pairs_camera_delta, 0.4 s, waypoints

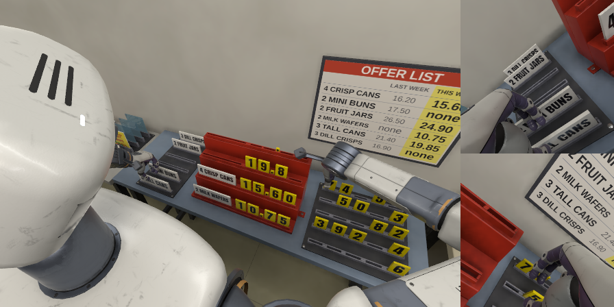R 315 88 768, 9 73 68, 44 -64 63, 26, tips 15 26 124, 24 67 125, 7 67 125, -10 42 64, -22 39 59. L -319 81 964, 9 71 70, -44 66 -61, 26, tips 15 -26 124, 24 -67 126, 7 -67 125, -10 -40 66, -22 -39 59. Base. Camera 1571, -8 -73 -67

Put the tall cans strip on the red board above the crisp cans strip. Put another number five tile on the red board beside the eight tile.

R: position x=+86 y=+47 z=+55 rotation rx=+1.3 ry=-0.3 rz=-0.3 grip=+1 thumb thumb_x=+0 thumb_y=+0 thumb_z=+0 index index_x=+0 index_y=+0 index_z=+0 middle middle_x=+0 middle_y=+1 middle_z=+0 ring ring_x=+0 ring_y=-1 ring_z=+1 little little_x=+0 little_y=+0 little_z=+0 | L: position x=+0 y=+0 z=+0 grip=+1 thumb thumb_x=+0 thumb_y=+0 thumb_z=+0 index index_x=+0 index_y=+0 index_z=+0 ring ring_x=+0 ring_y=+0 ring_z=+0 little little_x=+0 little_y=+0 little_z=+0 | base forward=+0 left=+0 turn_left=+0.0
